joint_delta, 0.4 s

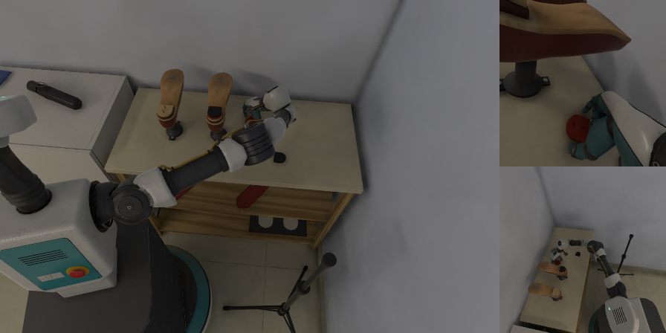R joints -33 105 59 -9 50 98, 479 -590 14, -3 8 -100, 93 37 0, 43, tips 15 6 124, 15 86 125, 6 44 74, -9 40 66, -22 39 59. Torso joints 191. Base. Camera -312 -372 922, 53 -15 -84, -23 -97 3

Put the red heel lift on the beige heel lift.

R493501500509498493478t500508500i500491500m500500500r500500500l500500499 B500500500
